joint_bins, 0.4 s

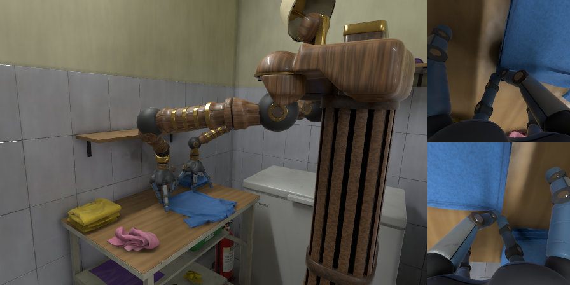R joints 30 85 -116 79 89 -63 91, 765 -168 37, 2 0 -100, 77 -64 1, 0, tips 0 -10 181, 116 0 177, 0 8 183, -116 0 177. L joints 23 85 -115 77 89 -64 112, 763 96 38, 2 0 -100, -55 -84 -1, 0, tips 0 10 182, 116 0 177, 2 -7 182, -116 0 177. Torso joints 382. Base. Camera -207 993 592, 57 -80 -17, -81 -58 3

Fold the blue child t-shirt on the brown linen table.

123 124 130 114 124 131 122 0 128 128 128 128 128 128 128 128 128 128 128 128 123 124 130 114 123 132 120 0 128 128 128 128 128 128 128 128 128 128 128 128 127 128 128 128
